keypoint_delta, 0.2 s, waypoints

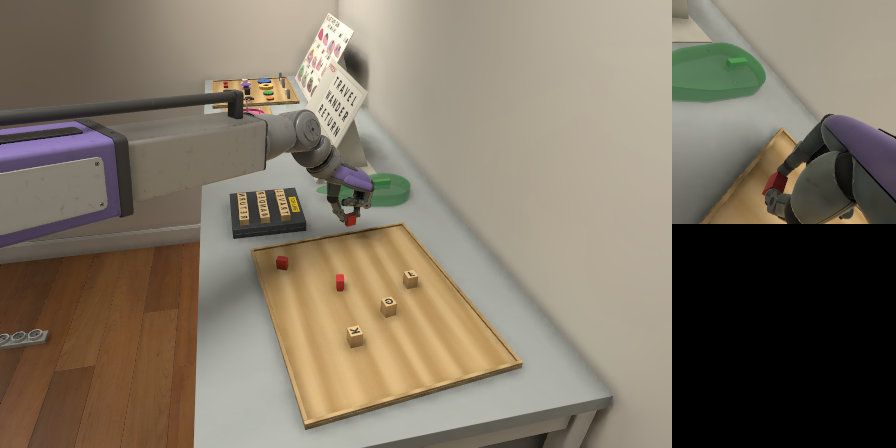R 31 489 819, 2 100 0, 89 -2 46, 0, tips 15 35 122, 15 66 123, 7 34 81, -8 30 73, -17 31 64. Base. Camera 1385, 1 53 85, 100 -1 0

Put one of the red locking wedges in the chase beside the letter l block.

R457478541509501503510500501t501508498i501493499m500499496r500499496l501499497 B500500500
